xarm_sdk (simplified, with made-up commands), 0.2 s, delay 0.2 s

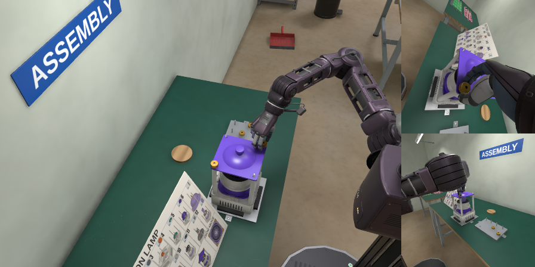R 431 -141 255, -1 0 -100, 45 89 -1, 31, tips 13 18 104, 20 61 105, 5 61 105, -8 33 55, -18 33 50. Base. Camera 371 609 1124, 24 -62 -74, -95 -32 -3
arm.set_servo_cartesian([431.2, -141.3, 255.4, -179.6, -0.3, 153.2])
arm.set_gripper_position(325)
arm.move_thumb(12.5, 17.7, 104.2)
arm.move_index(20.0, 61.2, 105.4)
arm.move_middle(5.5, 60.9, 105.1)
arm.move_ring(-7.9, 33.5, 55.0)
arm.move_little(-18.2, 32.7, 50.1)
base.move(0.0, 0.0, 0.0)

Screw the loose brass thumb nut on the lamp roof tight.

arm.set_servo_cartesian([430.6, -141.2, 255.1, -180.0, 0.0, 199.7])
arm.set_gripper_position(208)
arm.move_thumb(12.6, 23.0, 104.2)
arm.move_index(20.0, 54.3, 105.4)
arm.move_middle(5.5, 54.2, 105.1)
arm.move_ring(-7.9, 34.1, 54.9)
arm.move_little(-18.2, 32.9, 49.6)
base.move(0.2, 0.0, 0.0)
